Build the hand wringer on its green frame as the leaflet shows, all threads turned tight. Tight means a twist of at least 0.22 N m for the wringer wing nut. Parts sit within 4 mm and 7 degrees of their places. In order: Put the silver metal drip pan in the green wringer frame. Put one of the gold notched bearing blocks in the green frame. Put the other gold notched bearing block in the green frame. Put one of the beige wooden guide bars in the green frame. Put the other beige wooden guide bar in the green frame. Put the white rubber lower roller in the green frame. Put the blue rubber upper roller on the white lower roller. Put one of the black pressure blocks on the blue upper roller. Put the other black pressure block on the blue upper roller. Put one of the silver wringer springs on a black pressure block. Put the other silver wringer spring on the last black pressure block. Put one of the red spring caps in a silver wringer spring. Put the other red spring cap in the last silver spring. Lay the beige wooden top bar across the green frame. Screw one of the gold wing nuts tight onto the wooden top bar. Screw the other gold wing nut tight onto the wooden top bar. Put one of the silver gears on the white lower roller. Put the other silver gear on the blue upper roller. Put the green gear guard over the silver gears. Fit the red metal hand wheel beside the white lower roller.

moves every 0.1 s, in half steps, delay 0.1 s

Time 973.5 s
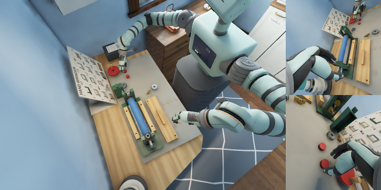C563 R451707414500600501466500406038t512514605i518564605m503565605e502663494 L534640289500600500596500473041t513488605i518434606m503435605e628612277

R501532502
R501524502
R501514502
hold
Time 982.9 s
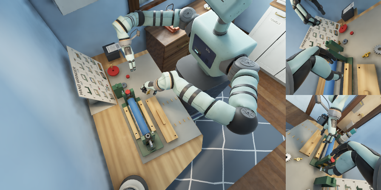C563 R477646373502600498517498402035t513515604i518563606m503563605e485637458 L498669341497600493591500460038t513486605i518435606m503436605e575615282

R532446588502522499500 L451544579498504504500
R523458593503524498500 L451544579498504504500e424518564
R507478597502526499500 L451544579498506504500
R490496600502530499500 L448544578498506504500
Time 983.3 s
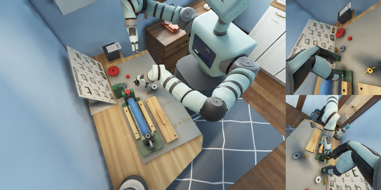C563 R482635393501600498500498400035t513515604i518563606m503563605e490628478 L486678359496600491590500456038t513486605i518435606m503436605e557620294

R475510597502532499500 L450542577498506504500
R465518596503534501500 L450544577498506504500
R460520595503534501500 L449544575498506504500
R462518586503532501500 L450542574498506504500
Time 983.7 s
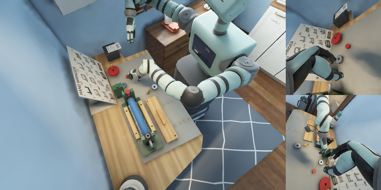C563 R475638415501600499474499403035t513515604i518563606m503563605e502625499 L474688377495599490588500452038t513486605i518435606m503436605e543628310

R468516573503528501500 L451542576498506504500
R479512551503518501500 L450544574498506504500
R494506522503508501500 L453546571498506504500
R502502503 L462550559499504505500
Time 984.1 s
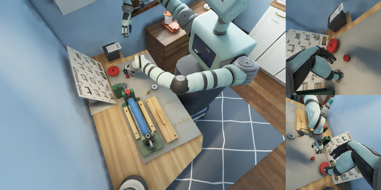C563 R468640429501600500458500409035t513515604i518563606m503563605e514621509 L463697394494599487585499447038t513486605i518435606m503436605e536638331

L475552537499502505500
L486540520
L496520505
hold
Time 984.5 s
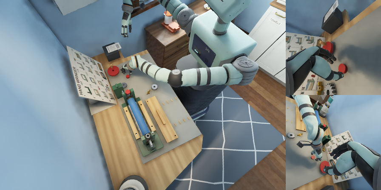C563 R468640429500600500458500409035t513515604i518563606m503563605e514620509 L457707401492599487584500446038t513486605i518435606m503436605e535647347

hold
hold
hold
R503502498
R504502495 L502500496
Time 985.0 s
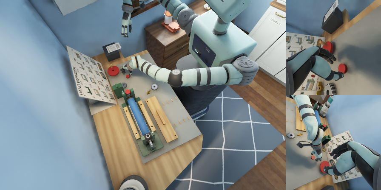C563 R468640429500600500458500409035t513515604i518563606m503563605e514620509 L457707401491599487584500446038t513486605i518435606m503436605e535648347

hold
L503500498
hold
hold
L504516500
